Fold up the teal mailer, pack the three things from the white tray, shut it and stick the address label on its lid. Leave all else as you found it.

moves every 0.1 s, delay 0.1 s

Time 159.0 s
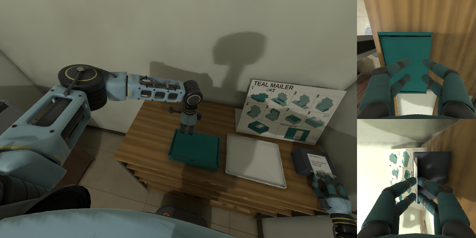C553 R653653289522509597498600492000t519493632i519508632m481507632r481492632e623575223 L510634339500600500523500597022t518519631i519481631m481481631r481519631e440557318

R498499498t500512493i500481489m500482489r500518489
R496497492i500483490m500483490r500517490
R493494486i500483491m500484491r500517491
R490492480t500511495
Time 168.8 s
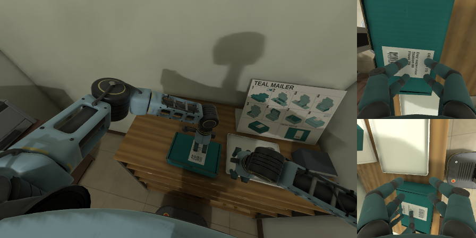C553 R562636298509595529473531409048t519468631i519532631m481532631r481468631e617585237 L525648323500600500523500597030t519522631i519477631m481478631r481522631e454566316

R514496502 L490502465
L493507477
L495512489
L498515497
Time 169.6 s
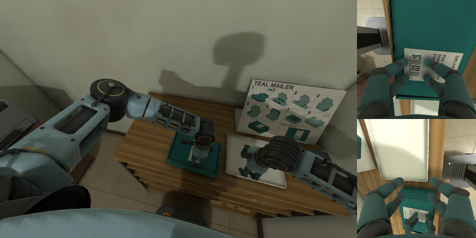C553 R568634298507597523471524407048t519468631i519532631m481532631r481468631e621579234 L522652312500600500523500597029t519522631i519477631m481478631r481522631e452567316

L501484506t500509500r500510500
L505485518t500503500r500504500
L507495524t500499500r500501500
L504505518r500498500
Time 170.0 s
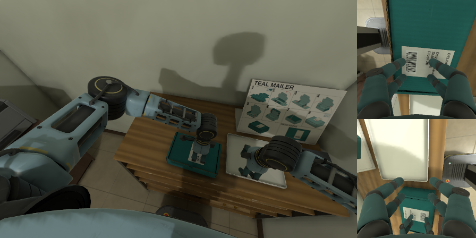C553 R568634298507597523471524407048t519468631i519532631m481532631r481468631e621579234 L523648315500600500523500597043t519531631i519471631m481471631r481531631e452565316

L502511508
L499514501
L499513499
hold
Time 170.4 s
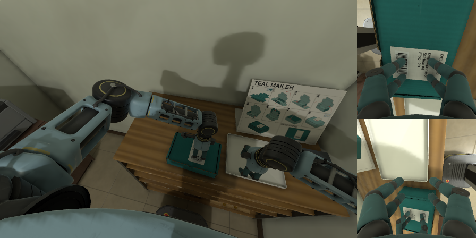C553 R568634298507597523471524407048t519468631i519532631m481532631r481468631e621579234 L524652319499600499523501597042t519529631i519471631m481471631r481529631e453567315

hold
hold
hold
L498486499t500505501i500495500m500496500r500506501
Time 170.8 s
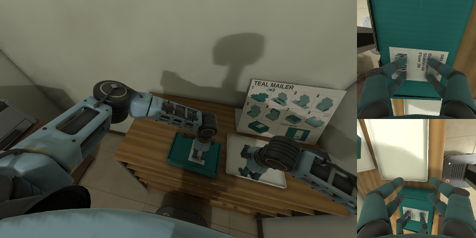C553 R568634299507597523471524407048t519468631i519532631m481532631r481468631e621579235 L524652319500600501523499597041t519529631i519471631m481471631r481529631e454567316

L495468500t500507501r500507501e490480505
L483458502t500505501
L468463503t500501500r500502500
L453473505
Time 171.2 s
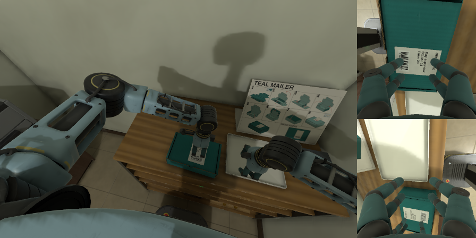C553 R568635298507597523471524407048t519468631i519532631m481532631r481468631e620579234 L521643319500600500523500597051t519535632i519467631m481468631r481535631e450562316

L445480507r500499500
L441483508
L441485508e446485492
L441485507
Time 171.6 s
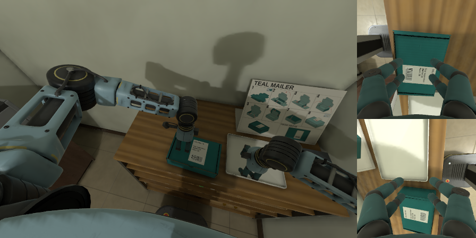C553 R568634298507597523471524407048t519468631i519532631m481532631r481468631e621579234 L504636322500600500523500597051t519534631i519467631m481467631r481534631e434557317

L441485507
L441485507
L443486507
L459490504
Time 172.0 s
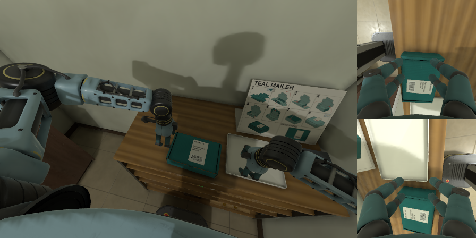C553 R568634298507597523471524407048t519468631i519532631m481532631r481468631e621579234 L484630324501600500523500597051t519534631i519467631m481467631r481534631e414552311

hold
hold
hold
hold
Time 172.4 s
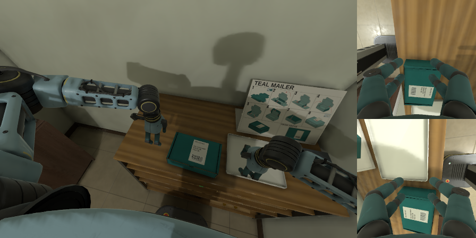C553 R568634298507597523471524407048t519468631i519532631m481532631r481468631e621579234 L477629325500600500523500597051t519534631i519467631m481467631r481534631e406551306

hold
hold
hold
hold
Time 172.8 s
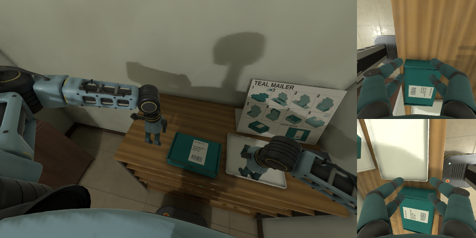C553 R568634298507597523471524407048t519468631i519532631m481532631r481468631e621579234 L476629325500600500523501597051t519534631i519467631m481467631r481534631e406551306

hold
hold
hold
hold
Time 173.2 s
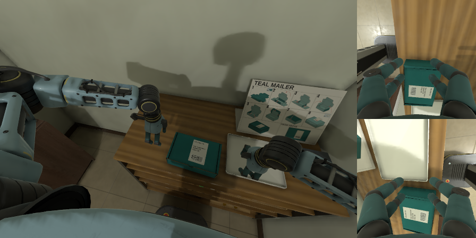C553 R568634298507597523471524407048t519468631i519532631m481532631r481468631e621579234 L476629325500600499523501597051t519534631i519467631m481467631r481534631e406551306

hold
hold
hold
hold
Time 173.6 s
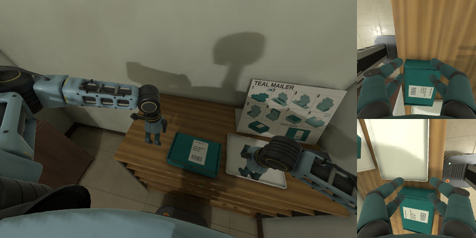C553 R568634298507597523471524407048t519468631i519532631m481532631r481468631e621579234 L476629325500600500523501597051t519534631i519467631m481467631r481534631e406551306

done
